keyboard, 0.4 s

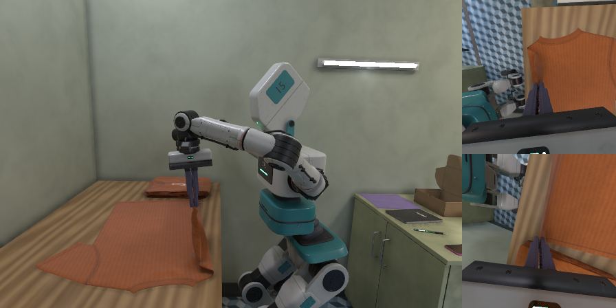R -167 429 1384, 26 96 6, -95 27 -18, 4. L -108 332 883, 8 100 2, -98 9 -19, 4. Base. Camera 518, 1 19 98, 100 -3 0

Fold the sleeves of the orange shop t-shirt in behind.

R> a17 f7 s3 l2 L> a36 f19 s7 l1 x2
